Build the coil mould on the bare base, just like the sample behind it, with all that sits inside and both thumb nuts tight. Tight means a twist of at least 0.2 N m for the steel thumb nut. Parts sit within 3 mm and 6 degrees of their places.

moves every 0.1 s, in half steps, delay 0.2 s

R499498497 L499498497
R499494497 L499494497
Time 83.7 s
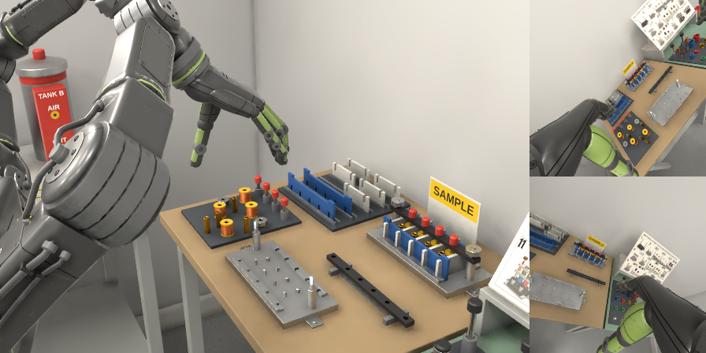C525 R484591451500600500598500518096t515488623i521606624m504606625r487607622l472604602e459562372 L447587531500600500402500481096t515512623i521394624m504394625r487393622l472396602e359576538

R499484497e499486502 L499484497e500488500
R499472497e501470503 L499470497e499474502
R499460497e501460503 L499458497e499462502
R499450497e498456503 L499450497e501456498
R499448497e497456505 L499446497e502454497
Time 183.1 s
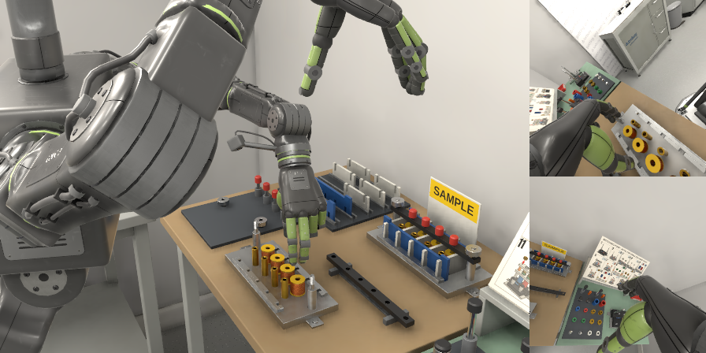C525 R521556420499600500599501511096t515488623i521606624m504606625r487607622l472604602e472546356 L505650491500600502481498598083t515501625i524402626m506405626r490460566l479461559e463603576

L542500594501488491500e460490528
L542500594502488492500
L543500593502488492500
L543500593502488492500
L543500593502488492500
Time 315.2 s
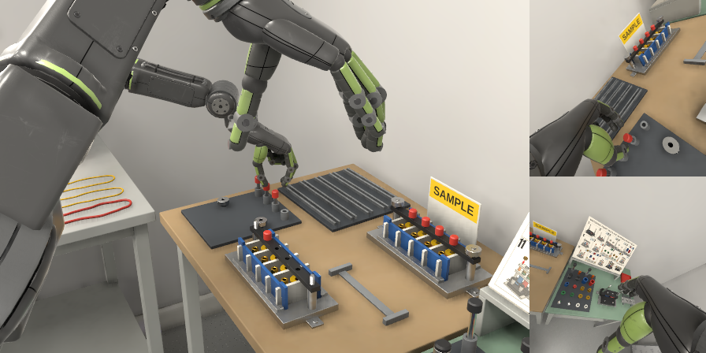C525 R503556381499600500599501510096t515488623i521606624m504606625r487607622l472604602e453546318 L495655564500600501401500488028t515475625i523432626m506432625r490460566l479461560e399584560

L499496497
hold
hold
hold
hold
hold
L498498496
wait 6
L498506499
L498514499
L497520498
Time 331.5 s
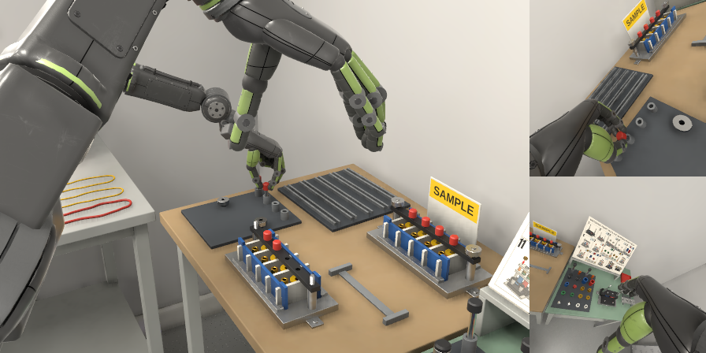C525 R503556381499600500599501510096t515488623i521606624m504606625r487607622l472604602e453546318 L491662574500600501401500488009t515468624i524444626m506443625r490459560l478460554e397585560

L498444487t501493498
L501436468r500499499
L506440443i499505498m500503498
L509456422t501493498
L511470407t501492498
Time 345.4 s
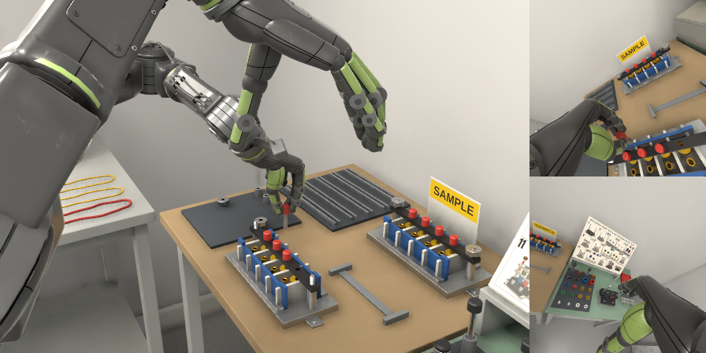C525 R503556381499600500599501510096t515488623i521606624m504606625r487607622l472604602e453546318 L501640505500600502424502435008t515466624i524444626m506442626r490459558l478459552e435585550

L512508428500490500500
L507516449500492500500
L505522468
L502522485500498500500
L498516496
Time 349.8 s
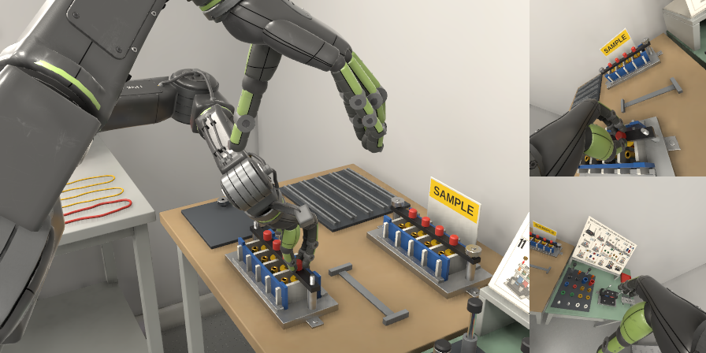C525 R503556381499600500599501510096t515488623i521606624m504606625r487607622l472604602e453546318 L506656483501600505432504427008t514466624i524444626m506442626r490458557l478459552e457593530

hold
hold
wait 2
Lt501496499i499502499m500502499
Lt501500500i500501500m500501500
Lt500502500i500498500m500498500
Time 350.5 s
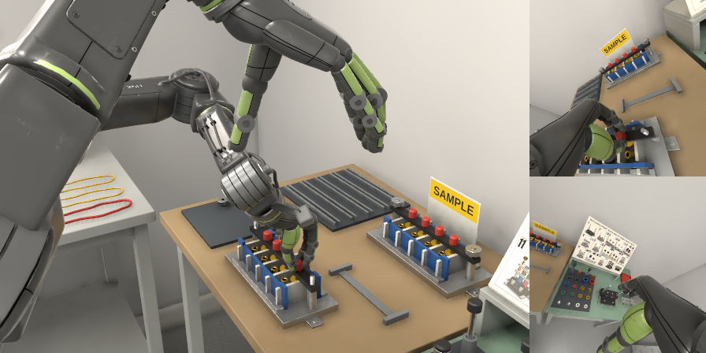C525 R503556381499600500599501510096t515488623i521606624m504606625r487607622l472604602e453546318 L506656483500600505432504427008t514466624i524444626m506442626r490458557l478459552e457593530

L497498501500498500500t500504500i500496500m500496500
Lt500507500i501489500m500491500r500500502l500500502
L498494499i500491500m500493500
L498478499t500502500i500495500m500496500r500502506l500502505
L497460505t500503500i499496500m500497500r500501504
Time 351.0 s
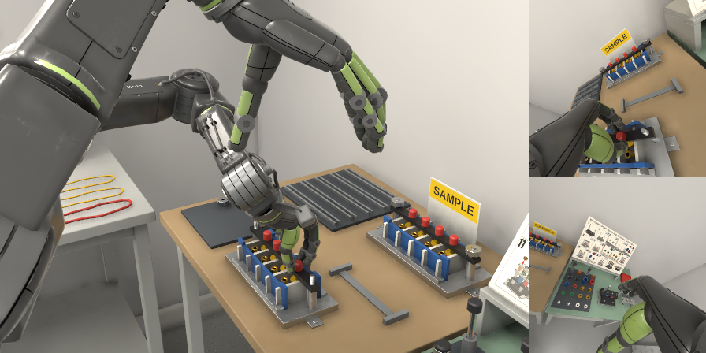C525 R503556381499600500599501510096t515488623i521606624m504606625r487607622l472604602e453546318 L506656483500600505432504426021t515472625i524436626m506435626r490458558l478459553e457593530

L491452527500496500500t500506500i500493500m500493500r500500504l500500503
L483456553498488499500r500500502l501500502
L475474574498482499500r500500502e455482548
L472492586497480501500r500500502e447488550
L472502590499480502500r500500502l500500501e444494548
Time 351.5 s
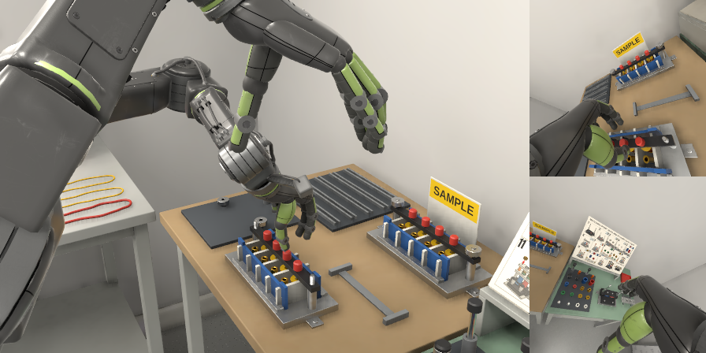C525 R503556381499600500599501510096t515488623i521606624m504606625r487607622l472604602e453546318 L504646490501600504437504422037t515479625i524427626m506427626r490459564l479460558e453589535

L471510592500478500500e441500544
L470512594498478499500
L470512594498478499500
L471512592500478500500
L470514589500478500500
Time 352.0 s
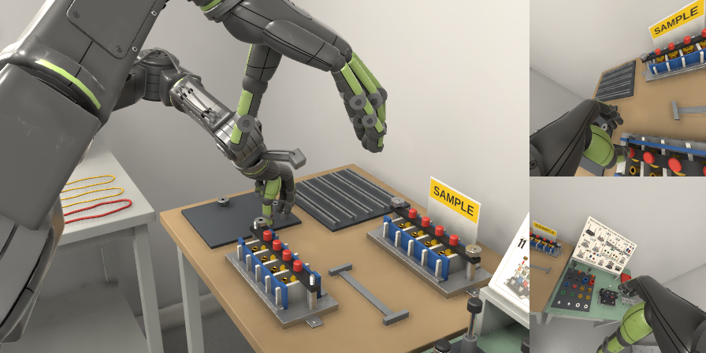C525 R503556381499600500599501510096t515488623i521606624m504606625r487607622l472604602e453546318 L496648516500600502454502411038t515480625i524426626m506426626r490459566l479461559e437588549

L472516586498480499500
L475518581498482499500
L477524570500482500500e465496512
L481530556501486498500
L489534535501492498500
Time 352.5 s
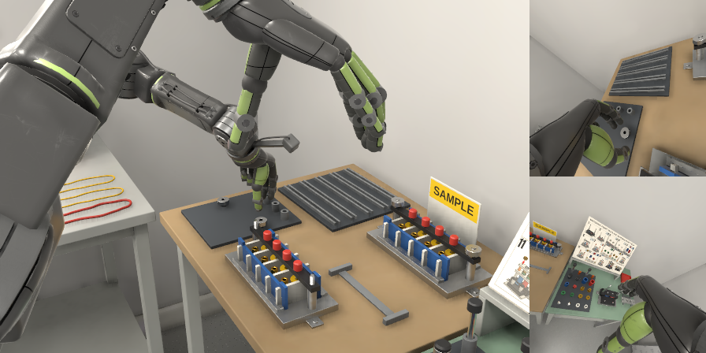C525 R503556381499600500599501510096t515488623i521606624m504606625r487607622l472604602e453546318 L489654540500600501472501404038t515480625i524426626m506426626r490459566l479461559e420588556

L494538515
L497530501500498500500
L498518499
L498508499
hold
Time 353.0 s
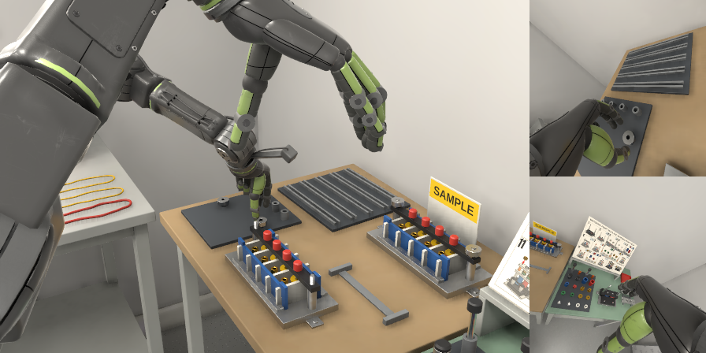C525 R503556381499600500599501510096t515488623i521606624m504606625r487607622l472604602e453546318 L487663547500600501477501403038t515480625i524426626m506426626r490459566l479461559e417590557

hold
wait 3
L498496496
hold
L499496497
hold
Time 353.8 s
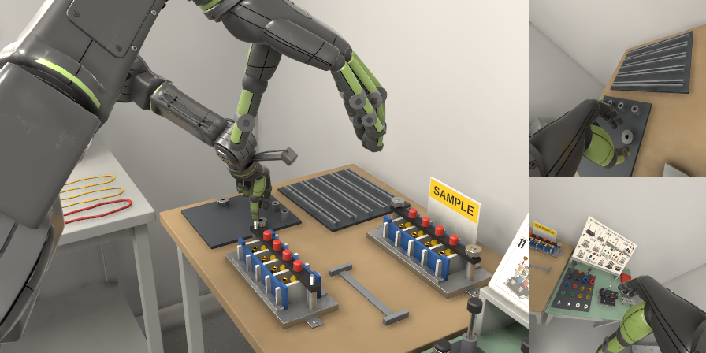C525 R503556381499600500599501510096t515488623i521606624m504606625r487607622l472604602e453546318 L487664546500600501478501403038t515480625i524426626m506426626r490459566l479461559e418590557

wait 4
L501506498
L504516498503502499500
L501520498
L499520497
L498514499
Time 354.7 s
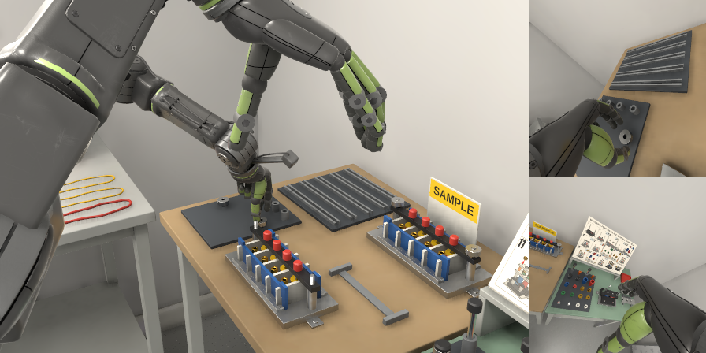C525 R503556381499600500599501510096t515488623i521606624m504606625r487607622l472604602e453546318 L488666546500600502477501403038t515480625i524426626m506426626r490459566l479461559e419591556

L498508499
hold
hold
Lt500494500i500506500m500506500
L498498499
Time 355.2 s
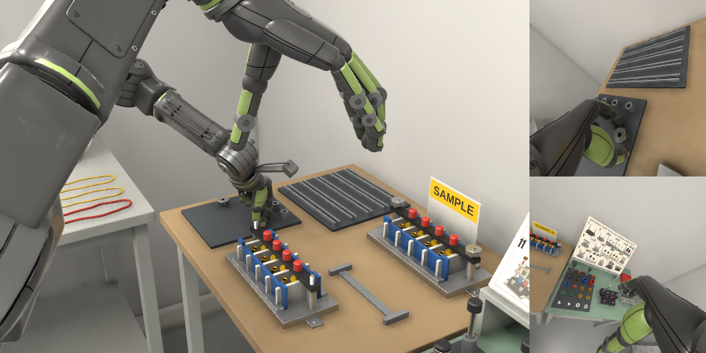C525 R503556381499600500599501510096t515488623i521606624m504606625r487607622l472604602e453546318 L488670546500600502477502403038t515480625i524426626m506426626r490459566l479461559e420592556

Lt500494500i500506500m500506500
L498500499t500495500i500507500m500506500
Lt500495500i500506500m500506500
L498498499t500495500i500507500m500501500
Lt500497499i499502499m500502499
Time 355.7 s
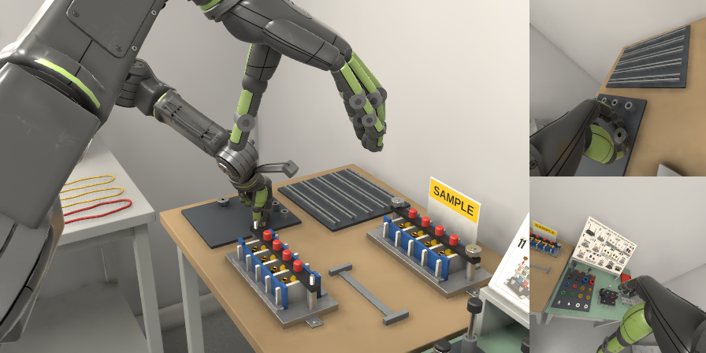C525 R503556381499600500599501510096t515488623i521606624m504606625r487607622l472604602e453546318 L488670546500600502477502403023t515472625i524435626m506434626r490459566l479461559e420592556

Lt501492498i499504499m500504498r500500498l500500499
L498498499t501492497i499503498m500505498r500500497l501500497
Lt501491497i499505498m500506498
Lt501491498r500500497l501500497
Li499505499r500500497
